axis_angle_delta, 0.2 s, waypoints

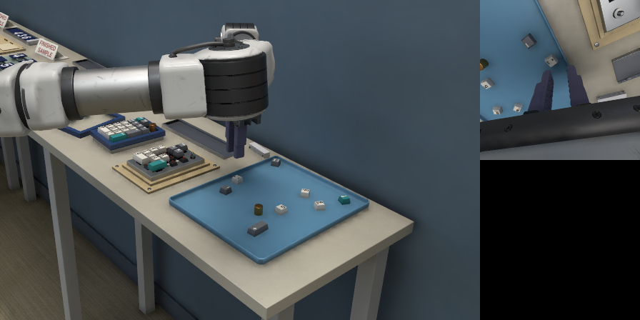R 741 152 73, 0 0 -100, -2 100 0, 21. Base. Camera 225 -798 593, 43 78 -45, 88 -47 3

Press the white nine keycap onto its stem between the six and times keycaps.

position: 3.1 -6.1 -0.1; rotation: 0.00 0.00 -1.00 6.7
base: 0.0 0.0 0.0
